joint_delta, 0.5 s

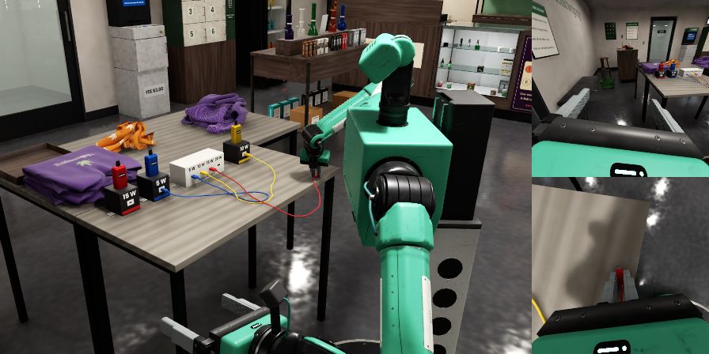R joints 62 121 -97 134 -125 73 130, 185 -621 16, -12 -42 -90, -97 25 1, 12. L joints 4 47 56 97 111 -87 125, 451 620 301, 78 -62 -7, -62 -76 -21, 110. Torso joints 558. Base. Camera 340 1202 772, 2 -92 -39, -100 -3 1

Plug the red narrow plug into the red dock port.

R501472622546561581443488 L500500499500500501500500 B500500500
